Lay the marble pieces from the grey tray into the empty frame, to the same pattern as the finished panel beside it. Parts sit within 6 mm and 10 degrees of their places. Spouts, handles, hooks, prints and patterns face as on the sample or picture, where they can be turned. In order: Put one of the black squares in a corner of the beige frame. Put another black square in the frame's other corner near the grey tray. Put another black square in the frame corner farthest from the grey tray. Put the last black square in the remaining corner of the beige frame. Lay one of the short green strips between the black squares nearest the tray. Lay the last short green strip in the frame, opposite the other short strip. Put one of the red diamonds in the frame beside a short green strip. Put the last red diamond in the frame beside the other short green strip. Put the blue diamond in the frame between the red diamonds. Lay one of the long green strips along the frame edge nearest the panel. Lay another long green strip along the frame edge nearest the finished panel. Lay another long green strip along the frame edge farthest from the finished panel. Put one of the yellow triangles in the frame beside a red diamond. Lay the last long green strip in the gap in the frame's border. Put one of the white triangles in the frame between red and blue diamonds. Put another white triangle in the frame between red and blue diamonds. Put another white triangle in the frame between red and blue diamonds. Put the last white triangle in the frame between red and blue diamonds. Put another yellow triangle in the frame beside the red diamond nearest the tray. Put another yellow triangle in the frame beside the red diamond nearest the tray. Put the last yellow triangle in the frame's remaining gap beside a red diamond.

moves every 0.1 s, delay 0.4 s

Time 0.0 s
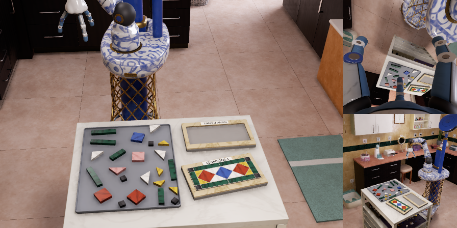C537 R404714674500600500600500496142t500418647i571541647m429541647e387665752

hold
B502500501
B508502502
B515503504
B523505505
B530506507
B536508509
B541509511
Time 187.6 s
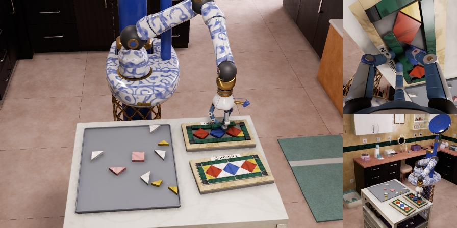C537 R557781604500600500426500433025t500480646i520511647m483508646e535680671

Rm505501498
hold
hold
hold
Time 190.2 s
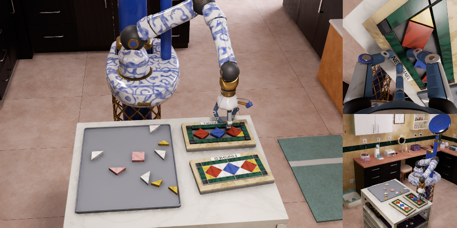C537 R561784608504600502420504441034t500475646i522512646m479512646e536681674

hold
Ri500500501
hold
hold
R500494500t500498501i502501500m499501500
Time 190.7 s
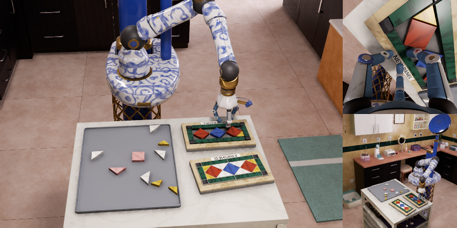C537 R561784609504600502420505441034t500475646i522512646m478513647e535681675

R498487499500499500500
R491483494500496500500
R481482487500491500500t500499500i500501500
R467484478499485501500e490486485
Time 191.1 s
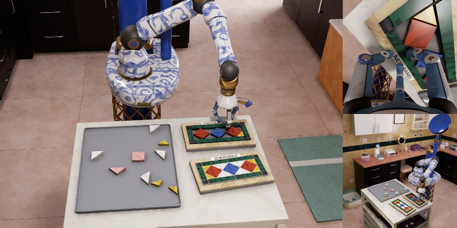C537 R561784609504600502420504441034t500475646i522512647m478513647e535681675

R455487470499480501500e488485478
R445491464499476501500e485484469
R440494460499474501500e483485463
R438498459499472501500e482489459
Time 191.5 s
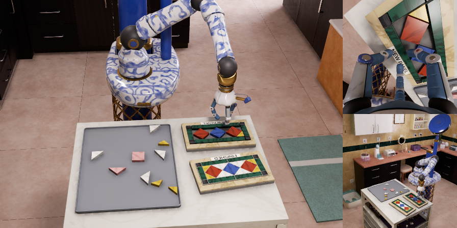C537 R557777607504600502424504435038t500473647i524513647m477513647e533676673

R437503459499472501500e480494457
R437507459498472501500e479499454
R439511460499473501500e479503454
R446514465499476501500e480506457
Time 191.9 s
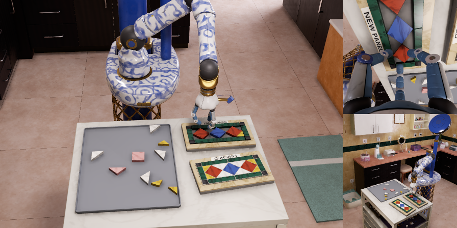C537 R539774594503600502445503417038t500473647i523514647m477513647e526669661

R456516471499480501500e482509463
R470515480499486501500e488509473
R481514488499491500500e493508482
R491510495
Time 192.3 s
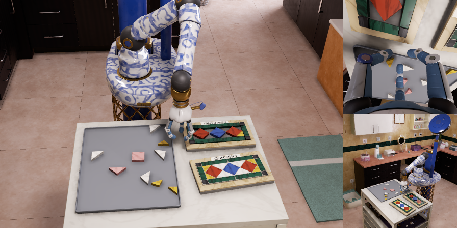C537 R512775577501600501482501402038t500473647i523514647m477513647e517668641

R497505499
hold
hold
hold
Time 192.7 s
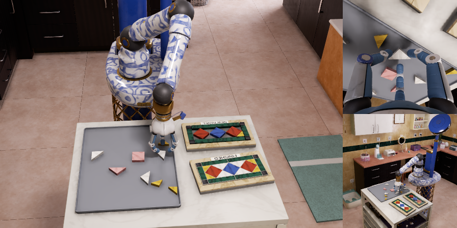C537 R495783566500600500510500400038t500473647i523514647m477513647e512672629

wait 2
R500506500
R500511500
R500511500
R500507500
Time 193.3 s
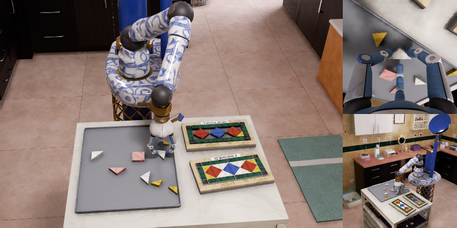C537 R494784565500600500510500401038t500473647i523514647m477513647e512672628

hold
hold
hold
Rt500506500i496497500m504497500
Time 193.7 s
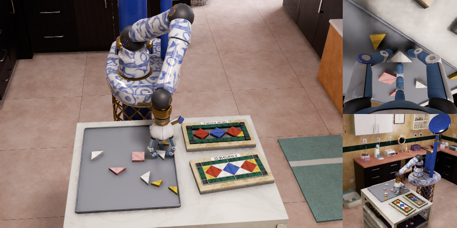C537 R494787565500600500510500401038t500473647i523514647m477513647e512674626

hold
Rt500506500i495497500m504497500
Rt500506500i495497500m505497500
Ri495497500m505498500
Rt500502499i497498499m503498499
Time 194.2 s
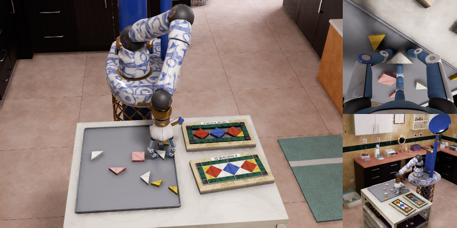C537 R494788565500600500510500401036t500474647i523514647m478513647e512675626

Rt500503498i496498497m504497497
hold
Ri497498498
hold
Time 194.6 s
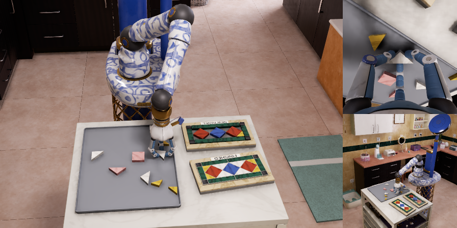C537 R494788565500600500510500401025t500480647i518511647m482511647e512675626

hold
R500496500
R500492500500500501500
R503489501500499501500
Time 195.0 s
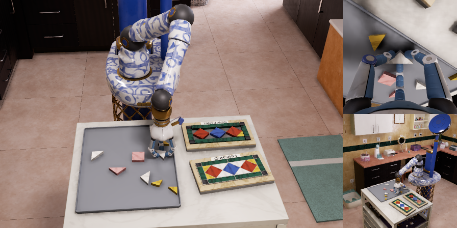C537 R494788565500600500510500401025t500480647i518510646m482510646e512675626

R507487503500496500500
R515486507500490500500
R525488511500484500500
R537491517500478500500
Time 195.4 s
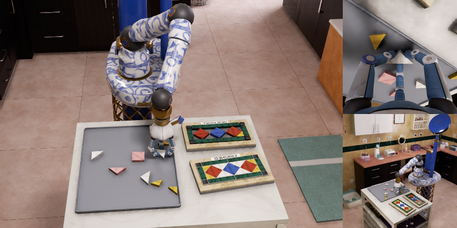C537 R494787565500600500510500401025t500480647i518510646m482510646e512674627

R545494521500472500500e510493523
R554497526500466500500e512495525
R559500528501463500500e512497523
R557501527501465500500e510499519
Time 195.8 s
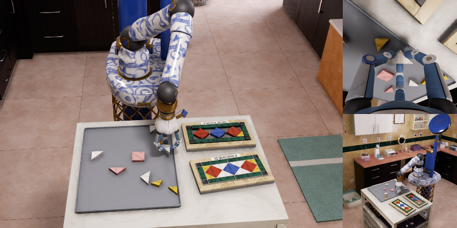C537 R500782568500600500524500403025t500480647i518510646m482510646e513670632

R550501524500469499500e509501515
R541501519500475499500
R531502514500481499500
R520502509501487500500i497499499
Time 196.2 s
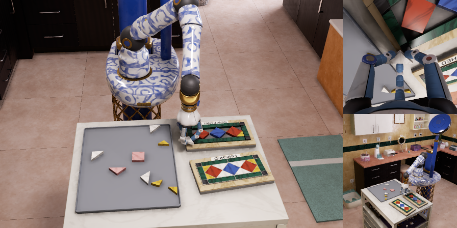C537 R522780578499600500565500424025t500480647i518510646m482510646e517667642

R510501505500493500500
R504501502500497499500
hold
hold
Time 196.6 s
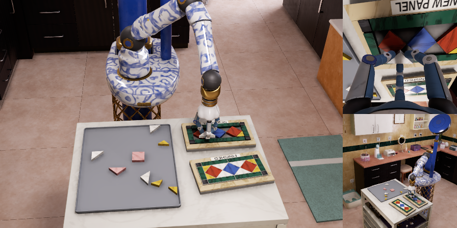C537 R540781587500600499589500454025t500480647i518510646m482510646e521668648

hold
R500499500
hold
hold
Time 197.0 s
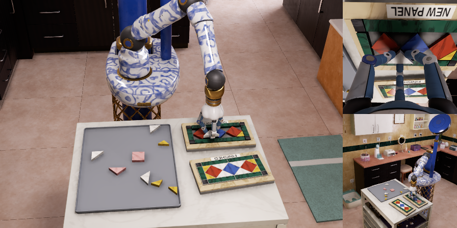C537 R543782588500600500592500461025t500480647i518510646m482510646e521668648

hold
R500501500501501501500
R500503499502502502500
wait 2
R499500500
hold
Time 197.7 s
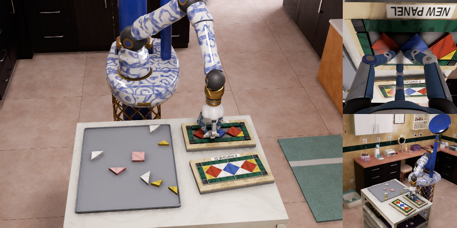C537 R543782588500600500592500460025t500480647i518510646m482510646e521669648

R500500500
hold
Ri498500499m503498499
Rt500501500i499500500m501499500
Rt500499500i501500500m499500500
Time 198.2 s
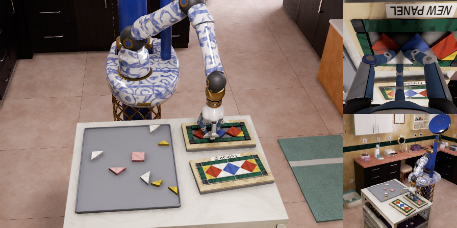C537 R543782588499600502591502459025t500480647i518510646m482510646e522670647

Rt500498500i501500500m499501500
Rt500498500i502501500m498501500
Rt500498500
Rt500498500
hold
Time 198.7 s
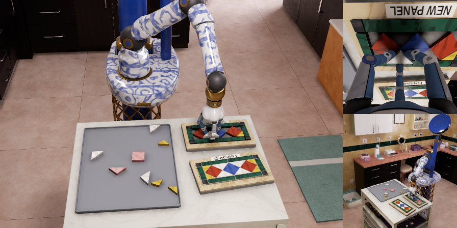C537 R543782588499600501591502459027t500479647i518511646m481511647e522670647

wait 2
R500496500t500496500i503502500m498502500
R499492499500501500500
R492487494500503500500t500497500
R484485487500505500500
R474485477500508500500m499500500
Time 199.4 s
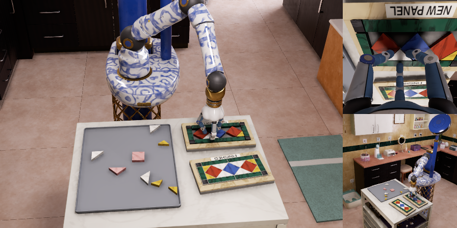C537 R543782588499600501591502459031t500477647i520512646m479512647e522670647

R464487469500511500500
R456491462500513500500e489502478
R452494458499515500500e490506474
R451497457499516500500e488509471
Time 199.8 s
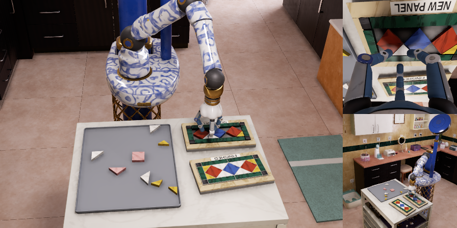C537 R540778585499600501589502455037t500473647i523513647m477514647e519667647

R450499457499516500500
R450502457499515500500
R450505456499515500500
R450509457499516500500
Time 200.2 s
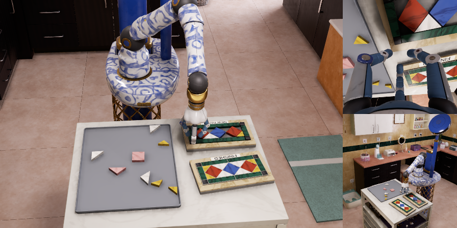C537 R522773570499600501580502440038t500473647i523514647m477513647e515668638

R451511458499515500500e481526464
R457513463499513500500
R465515470499511500500
R475516479498508500500
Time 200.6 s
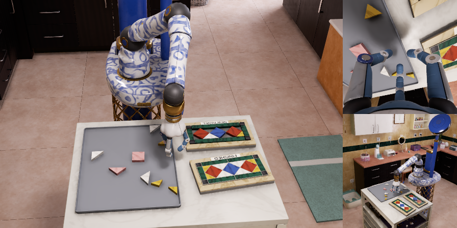C537 R501774552500600501564501423038t500473647i523514647m477513647e507674623

R485514487498504500500
R494509495499502500500
R498504499
hold
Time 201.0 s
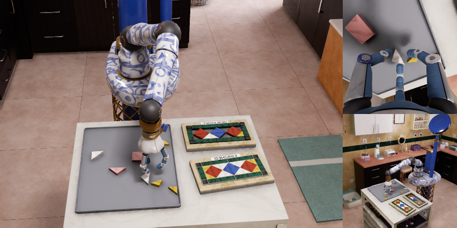C537 R483780536500600501547501412038t500473647i523514647m477513647e499685608

hold
hold
hold
hold
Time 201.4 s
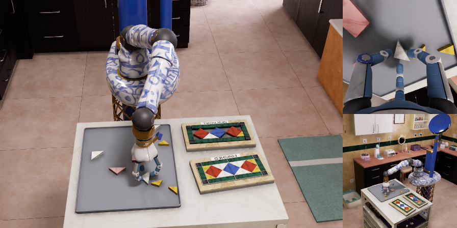C537 R479784533500600500543500410038t500473647i523514647m477513647e496689605

R500506500
R500511500
R500511500
R500507500
hold
R500501500
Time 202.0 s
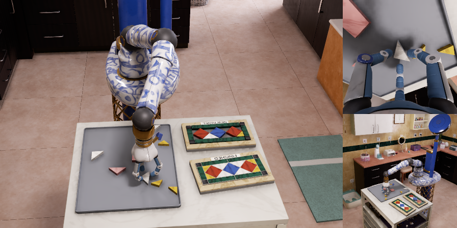C537 R479785533500600500543500410038t500473647i523514647m477513647e496689605

hold
hold
Rt500503500i498498500m503498500
Rt500506500i496497500m505497500
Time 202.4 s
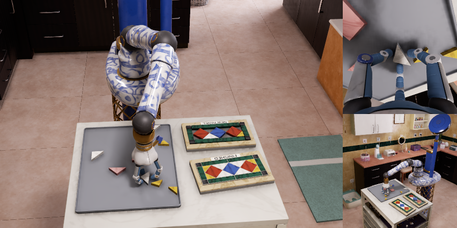C537 R479788533500600500543500410038t500473647i523514647m477513647e496691604

hold
Rt500506500i496498500m505497500
Rt500505500i496498500m505497500
Ri496498500
Rt500503498i497498498m504498498
Rt500504498i495497497m505497497
